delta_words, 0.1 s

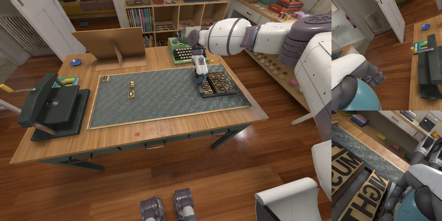R 215 524 565, -2 100 -3, 17 -3 -99, 0, tips 25 46 133, 27 75 136, 9 56 78. L -598 167 15, 0 100 0, 67 0 -75, 119, tips 22 14 152, 30 -130 154, 6 -130 154. Base. Camera 563, 0 84 54, 100 0 0

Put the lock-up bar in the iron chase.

R right 10 tipaway 0t502514493i503486492m500500500 L near 1 B500500500
